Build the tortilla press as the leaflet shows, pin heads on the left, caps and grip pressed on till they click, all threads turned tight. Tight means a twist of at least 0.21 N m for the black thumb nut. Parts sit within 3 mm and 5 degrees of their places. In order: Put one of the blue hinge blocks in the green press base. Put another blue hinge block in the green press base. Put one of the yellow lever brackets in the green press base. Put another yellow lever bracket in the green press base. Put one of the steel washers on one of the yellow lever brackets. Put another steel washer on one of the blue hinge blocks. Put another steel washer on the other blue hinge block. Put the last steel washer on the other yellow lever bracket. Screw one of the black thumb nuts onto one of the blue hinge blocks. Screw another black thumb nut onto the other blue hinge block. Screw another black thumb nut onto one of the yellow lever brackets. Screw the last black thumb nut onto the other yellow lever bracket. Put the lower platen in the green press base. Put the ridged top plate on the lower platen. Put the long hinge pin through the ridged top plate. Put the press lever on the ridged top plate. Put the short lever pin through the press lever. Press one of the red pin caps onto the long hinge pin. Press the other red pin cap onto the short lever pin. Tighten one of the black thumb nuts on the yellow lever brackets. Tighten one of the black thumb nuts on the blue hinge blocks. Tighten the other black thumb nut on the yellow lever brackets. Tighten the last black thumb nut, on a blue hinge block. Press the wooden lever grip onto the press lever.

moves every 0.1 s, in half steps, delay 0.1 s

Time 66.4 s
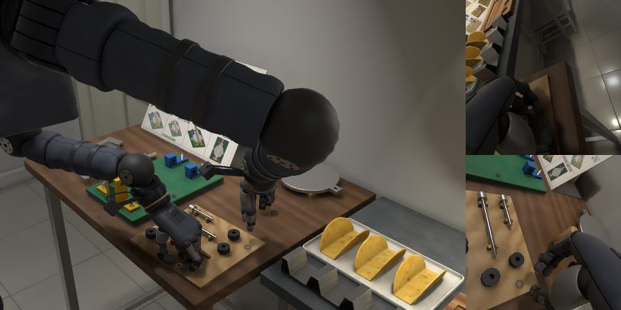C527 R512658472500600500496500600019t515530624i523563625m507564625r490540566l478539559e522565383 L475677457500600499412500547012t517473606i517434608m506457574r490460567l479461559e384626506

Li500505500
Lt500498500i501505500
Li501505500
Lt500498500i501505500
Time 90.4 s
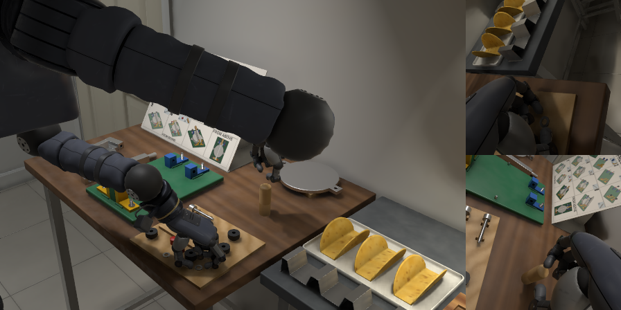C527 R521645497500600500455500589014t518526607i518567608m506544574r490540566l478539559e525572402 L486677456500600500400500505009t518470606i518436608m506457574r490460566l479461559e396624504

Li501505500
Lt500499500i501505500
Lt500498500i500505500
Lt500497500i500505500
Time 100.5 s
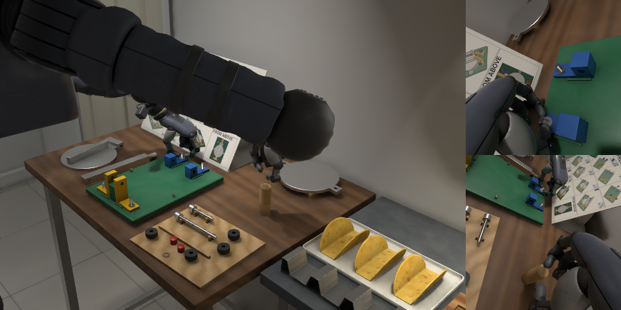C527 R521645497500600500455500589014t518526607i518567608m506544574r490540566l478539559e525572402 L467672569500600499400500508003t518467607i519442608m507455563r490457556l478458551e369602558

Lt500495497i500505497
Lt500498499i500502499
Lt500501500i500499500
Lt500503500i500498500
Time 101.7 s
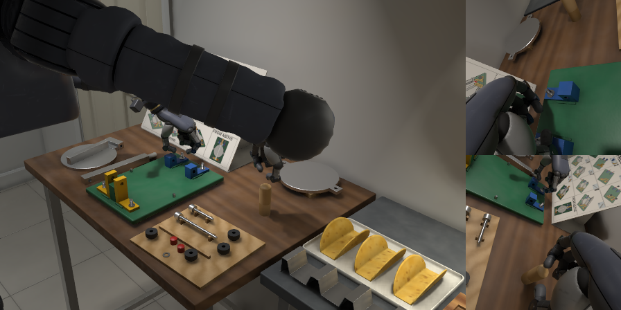C527 R521645497500600500455500589014t518526607i518567608m506544574r490540566l478539559e525572402 L467662556500600500401500516014t517473607i518433608m507456571r490459563l479461557e366601559

L500484382500522500500l500500502
L500490382499522502500r500500502
L502492383499520502500
L502494383498520499500
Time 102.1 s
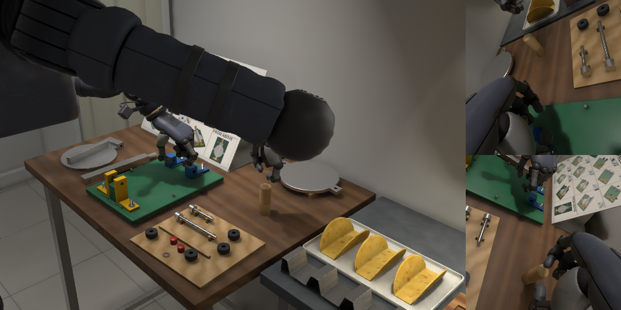C527 R521645497500600500455500589014t518526607i518567608m506544574r490540566l478539559e525572402 L467659531500600500405500532014t517474607i518433608m507457574r490459565l478461559e367605555

L500498382498522499500
L500502382500522500500
L500506382500522500500
L500508382500522500500
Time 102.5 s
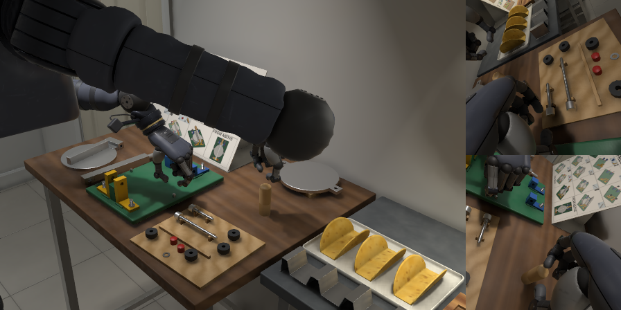C527 R521645497500600500455500589014t518526607i518567608m506544574r490540566l478539559e525572402 L468658505500600500411500546014t517474607i518433608m507457574r490459566l478461559e373612547

L500514384500522500500
L501518387498522499500
L500524397498520499500
L499530411500518500500
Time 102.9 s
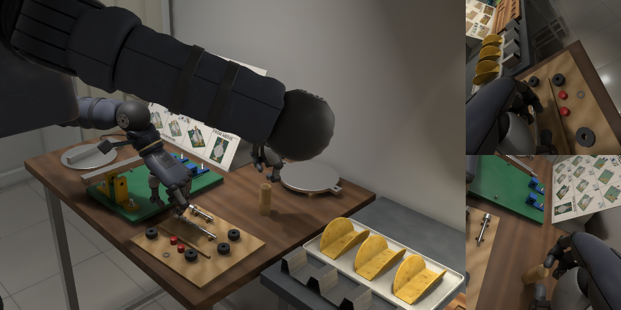C527 R521645497500600500455500589014t518526607i518567608m506544574r490540566l478539559e525572402 L468661480500600500420500560014t517474607i518433608m507457574r490459566l478461559e381618536

L499534439500514500500
L501532465
L501520485498502499500
hold
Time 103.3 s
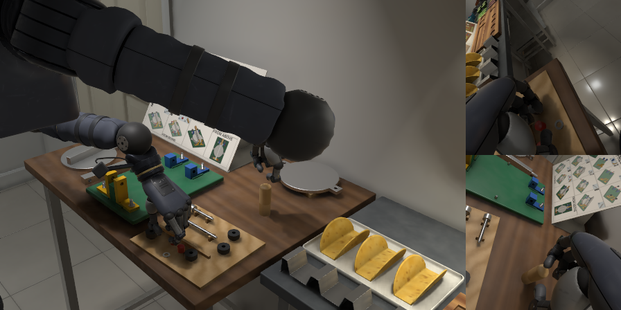C527 R521645497500600500455500589014t518526607i518567608m506544574r490540566l478539559e525572402 L468668466499600500426500568014t517474607i518433608m507457574r490459566l478461559e386621528

hold
L500500500500500500500
L500502500
L500518500
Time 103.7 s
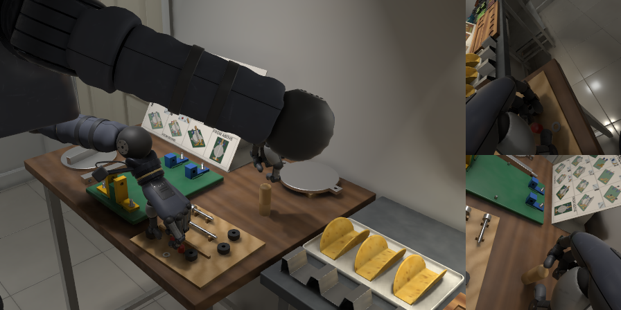C527 R521645497500600500455500589014t518526607i518567608m506544574r490540566l478539559e525572402 L468669466499600499427500568014t517474607i518433608m507457574r490459566l479461559e386621528

L499534502503500499500
L499540502
L500536500
L500524500
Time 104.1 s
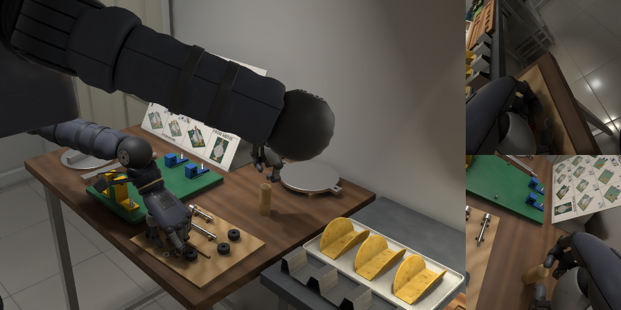C527 R521645497500600500455500589014t518526607i518567608m506544574r490540566l478539559e525572402 L468676466500600501427499568014t517474607i518433608m507457574r490459566l479461559e385621527

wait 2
Li499500500
Lt501496499i500504500
Lt500495499i500505500
Lt500495500
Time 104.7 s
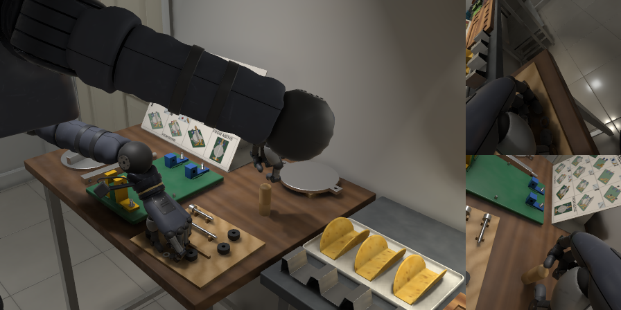C527 R521645497500600500455500589014t518526607i518567608m506544574r490540566l478539559e525572402 L468678466500600500427500568012t517473607i517434607m507457574r490459566l479461559e385622526

Li500504500
Li500504500
Lt500499500i500504501
Lt500498500i500504501
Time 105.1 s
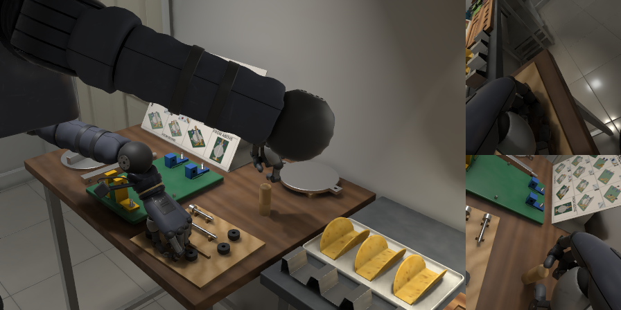C527 R521645497500600500455500589014t518526607i518567608m506544574r490540566l478539559e525572402 L468678466500600500427500568005t517468606i518439607m507457574r490459566l479461559e385622526

Lt500497500i500504501
Li500503500
Lt501499499i501502499r500500499
Lt501496497i501504497m500500498r500500497l500500498
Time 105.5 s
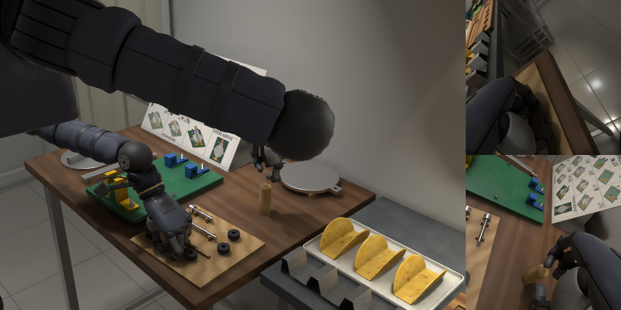C527 R521645497500600500455500589014t518526607i518567608m506544574r490540566l478539559e525572402 L468677466500600500427500568002t517467607i518442608m507457574r490459566l479461559e385622526

Lt501494496i501506496m500500497l501500497
Lm500500497r500500497
Lm500500497r500500497l501499498
Lm500500497r500500497l501499498
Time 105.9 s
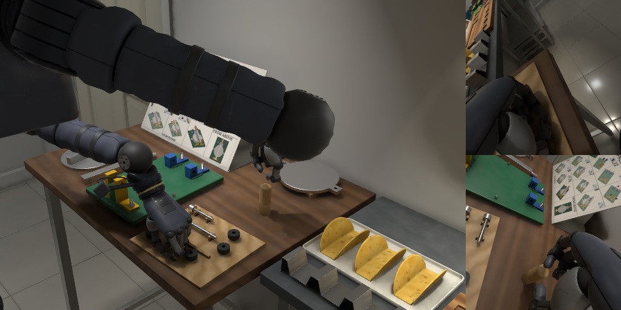C527 R521645497500600500455500589014t518526607i518567608m506544574r490540566l478539559e525572402 L468678466500600500427500568002t518467607i518442608m507457571r490459563l479461557e385622526

Lm500500497r500500497l500500498
Lt500493497m500500497r500500497l500500498
L501498503
L508476513m500500497r500499497l500499498
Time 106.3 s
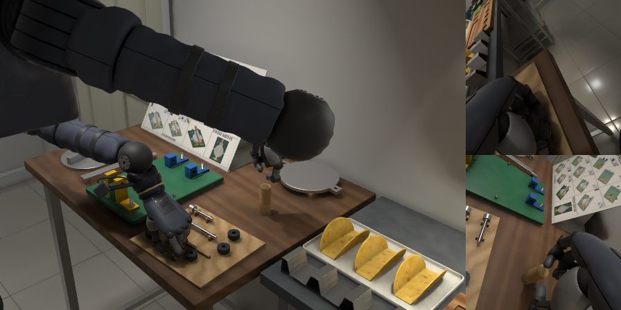C527 R521645497500600500455500589014t518526607i518567608m506544574r490540566l478539559e525572402 L468678466500600500427500568002t518467607i518442608m507457568r490459560l479460554e385622526

L516450528
L517432556500492500500t501495497i501505498m500500497l500499498
L513428584503482503500t500497498i500503499m500499499r499499499l500499499
L496434602504472508500m500499500r499499500l500500501
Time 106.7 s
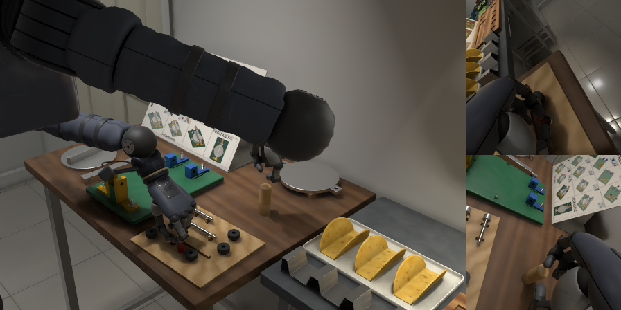C527 R521645497500600500455500589014t518526607i518567608m506544574r490540566l478539559e525572402 L471669472500600501425500566002t517467607i518442608m507457565r490459557l479459552e386620531

L477444608504464508500t500496498i501504498
L460458611505460510500i501505498
L448468609505458510500t501495497i501506497m500499499l500500499
L438478606505456510500t501494497r500499499
